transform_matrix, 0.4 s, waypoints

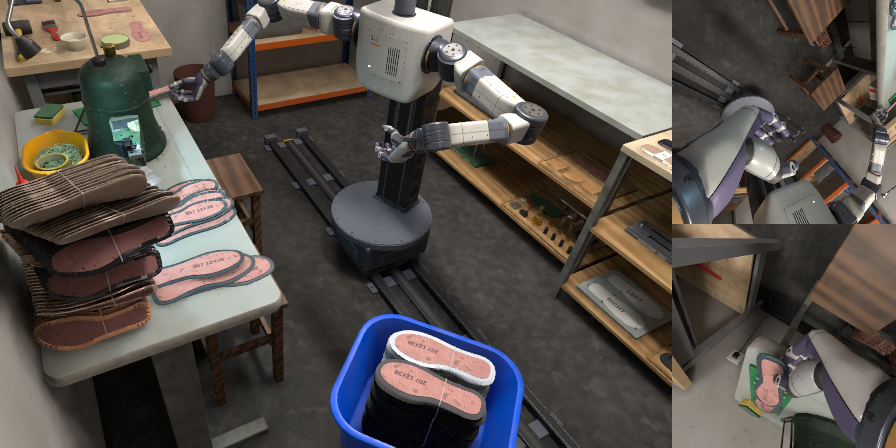R 537 -675 776, 80 -59 -4, -10 -7 -99, 2, tips 15 35 125, 21 53 126, 5 51 126, -12 47 122, -27 50 109. L 438 231 924, -40 -92 -2, -19 6 98, 39, tips 15 -20 124, 21 -74 125, 4 -74 125, -12 -75 121, -28 -76 109. Base. Camera 1552 944 1706, -60 -46 -65, -65 76 6
right matrix: -0.585 -0.104 0.805 0.537 -0.803 -0.069 -0.592 -0.675 0.117 -0.992 -0.043 0.776; gripper: 0.002; thumb: 0.015 0.035 0.125; index: 0.021 0.053 0.126; middle: 0.005 0.051 0.126; ring: -0.012 0.047 0.122; little: -0.027 0.050 0.109
left matrix: 0.897 -0.193 -0.398 0.438 -0.393 0.064 -0.917 0.231 0.202 0.979 -0.019 0.924; gripper: 0.039; thumb: 0.015 -0.020 0.124; index: 0.021 -0.074 0.125; middle: 0.004 -0.074 0.125; ring: -0.012 -0.075 0.121; little: -0.028 -0.076 0.109
base: 0.000 0.000 0.000

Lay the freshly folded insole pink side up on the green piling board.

right matrix: -0.576 -0.103 0.811 0.537 -0.809 -0.070 -0.584 -0.675 0.117 -0.992 -0.043 0.776; gripper: 0.023; thumb: 0.015 0.028 0.125; index: 0.021 0.065 0.125; middle: 0.005 0.064 0.126; ring: -0.012 0.066 0.122; little: -0.028 0.066 0.109
left matrix: 0.897 -0.193 -0.398 0.438 -0.393 0.064 -0.917 0.231 0.202 0.979 -0.019 0.923; gripper: 0.038
